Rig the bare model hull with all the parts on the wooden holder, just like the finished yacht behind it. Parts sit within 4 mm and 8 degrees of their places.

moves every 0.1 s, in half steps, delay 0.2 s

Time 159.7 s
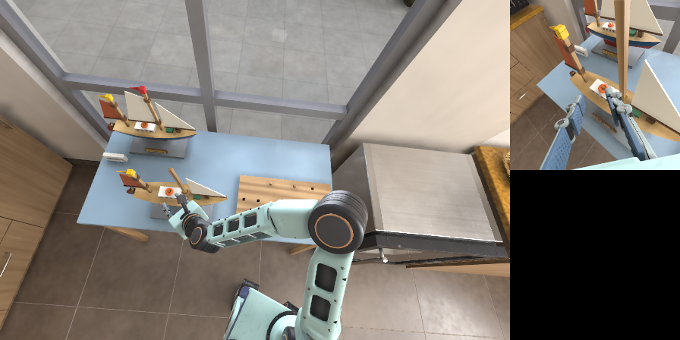C565 R448709306443566548565500576040e556602268

R602490516500476500500
R602494522500480500500
R602496526500482500500
R601498528498484500500
R600500524498488500500
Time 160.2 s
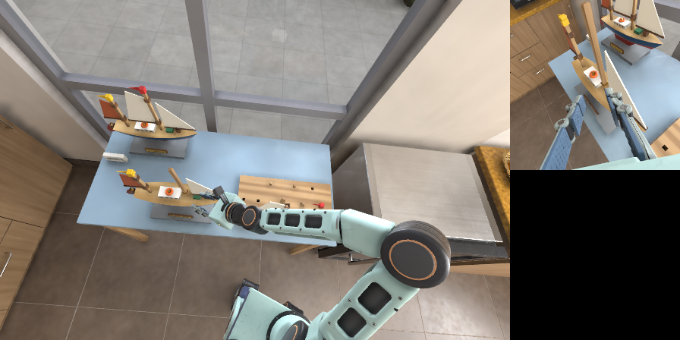C565 R475706309433567533545501589040e585603255

R600500518500488500500
R601500510500488500500
R602498502500490500500
R602498492500490500500
R601500486500488500500e546516448
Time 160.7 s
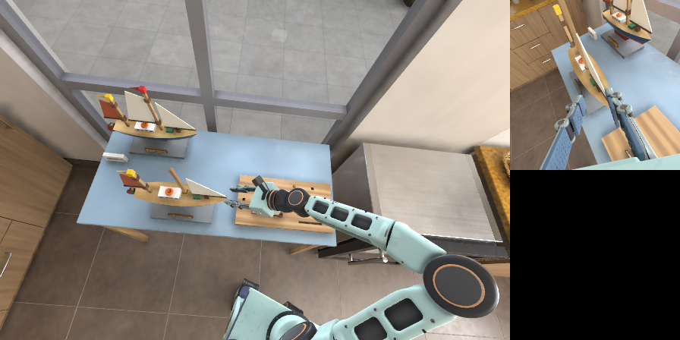C565 R502705314429566524533501594040e601607243

R601504484500488500500
R601508488500488500500
R600512492500486502500
R600518498500484502500
R599526504498484502500e534546501
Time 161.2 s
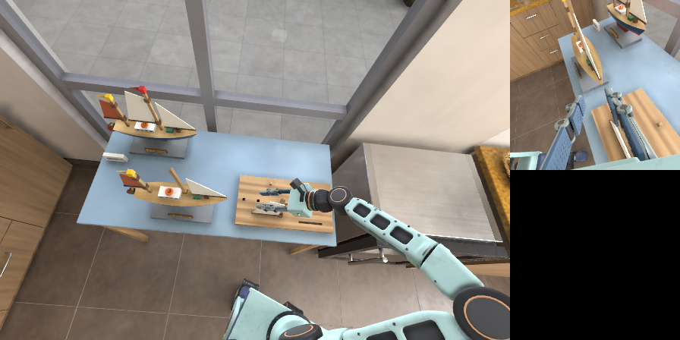C565 R530706311426565517523500597040e612613231

R595530509498486500500e533552509
R581538512500486500500e527550518
R563542513500488500500
R537542511500492500500
R513534507500496500500
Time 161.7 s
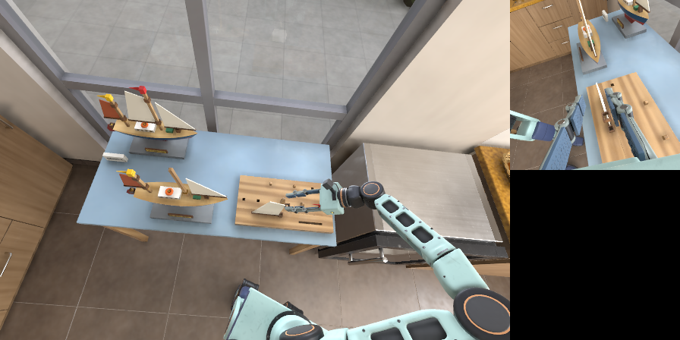C565 R555713313423564507509500600040e621626233

R500520504
hold
hold
hold
R492516501
